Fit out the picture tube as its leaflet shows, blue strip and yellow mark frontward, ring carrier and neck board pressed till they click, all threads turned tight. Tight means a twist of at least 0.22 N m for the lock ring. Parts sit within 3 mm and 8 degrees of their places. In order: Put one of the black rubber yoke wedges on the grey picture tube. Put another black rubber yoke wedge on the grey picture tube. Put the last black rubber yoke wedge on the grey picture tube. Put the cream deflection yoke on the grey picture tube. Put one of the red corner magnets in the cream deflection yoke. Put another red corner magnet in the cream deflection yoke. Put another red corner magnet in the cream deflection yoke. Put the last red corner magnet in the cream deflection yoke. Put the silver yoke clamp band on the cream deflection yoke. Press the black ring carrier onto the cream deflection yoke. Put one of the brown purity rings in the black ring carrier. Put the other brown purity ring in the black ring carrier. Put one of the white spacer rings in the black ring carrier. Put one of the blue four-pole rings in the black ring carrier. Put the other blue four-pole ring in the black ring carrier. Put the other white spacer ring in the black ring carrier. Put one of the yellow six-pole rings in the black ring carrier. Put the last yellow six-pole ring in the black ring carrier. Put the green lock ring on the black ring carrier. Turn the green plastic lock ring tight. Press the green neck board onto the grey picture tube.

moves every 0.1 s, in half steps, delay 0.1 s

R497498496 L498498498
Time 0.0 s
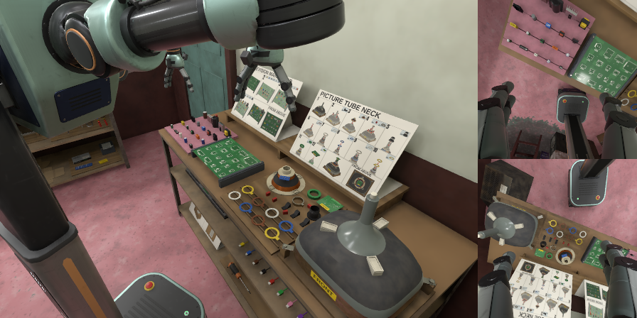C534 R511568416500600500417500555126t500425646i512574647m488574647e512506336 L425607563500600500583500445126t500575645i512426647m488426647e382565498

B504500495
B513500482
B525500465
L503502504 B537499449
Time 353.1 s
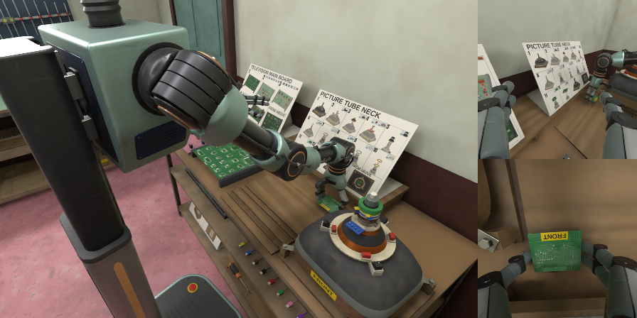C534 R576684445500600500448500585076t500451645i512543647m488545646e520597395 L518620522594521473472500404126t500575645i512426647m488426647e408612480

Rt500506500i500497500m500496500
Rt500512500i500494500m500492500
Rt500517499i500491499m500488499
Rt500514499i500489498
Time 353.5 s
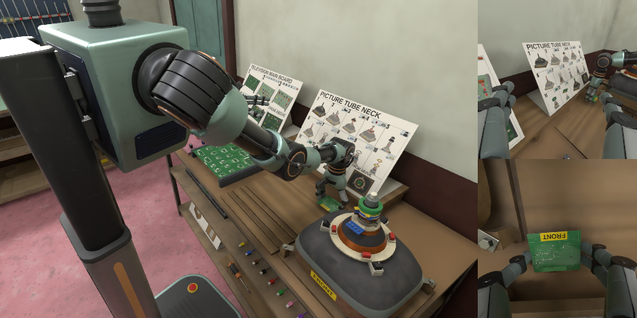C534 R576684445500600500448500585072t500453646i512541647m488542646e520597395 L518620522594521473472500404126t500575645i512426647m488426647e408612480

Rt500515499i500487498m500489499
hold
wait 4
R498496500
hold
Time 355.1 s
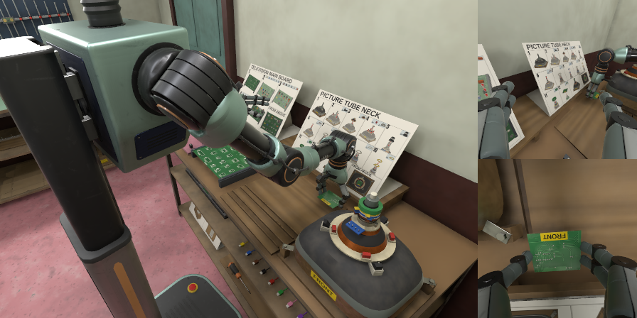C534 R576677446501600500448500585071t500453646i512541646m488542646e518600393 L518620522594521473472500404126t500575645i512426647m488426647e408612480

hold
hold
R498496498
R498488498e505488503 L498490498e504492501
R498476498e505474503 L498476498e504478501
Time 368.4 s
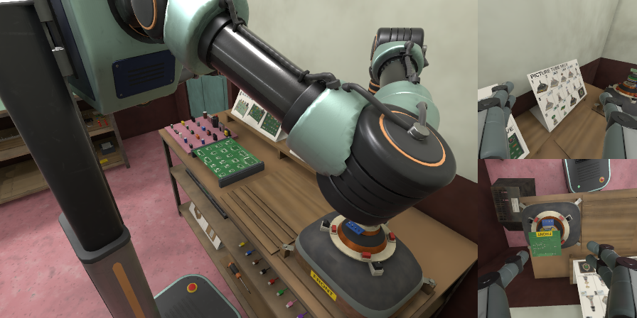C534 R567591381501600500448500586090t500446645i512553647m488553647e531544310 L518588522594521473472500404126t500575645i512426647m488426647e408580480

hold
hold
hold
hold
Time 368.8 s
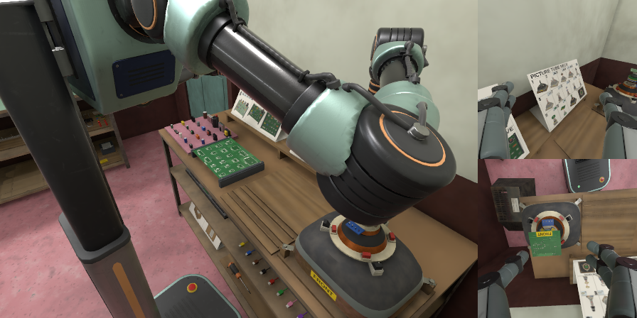C534 R567591381501600500448500586090t500446645i512553647m488553647e531544310 L518588522594521473472500404126t500575645i512426647m488426647e408580480

done
